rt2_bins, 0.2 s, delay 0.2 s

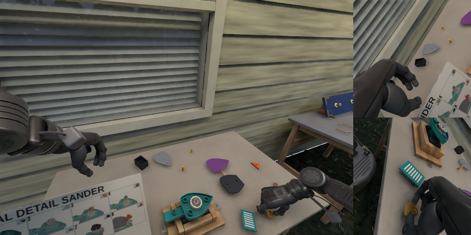R 407 -373 14, 1 0 -100, 9 100 0, 11, tips 17 28 107, 17 65 108, 6 44 64, -10 41 57, -21 41 52. L 371 221 324, 0 0 -100, -98 18 0, 19, tips 15 -30 124, 24 -63 125, 7 -64 125, -10 -41 66, -21 -39 60. Base. Camera 103 -2 614, 89 -1 -46, -1 -100 0

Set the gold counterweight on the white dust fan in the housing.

0 128 137 142 128 129 158 255 128 128 128 128 128 128 128 128 128 128 130 127 128 128 128 128 128 128 128 128 128 204 128 128 128 128 128 128 128 128 128 128 128 128 128 128 128 128 128 128
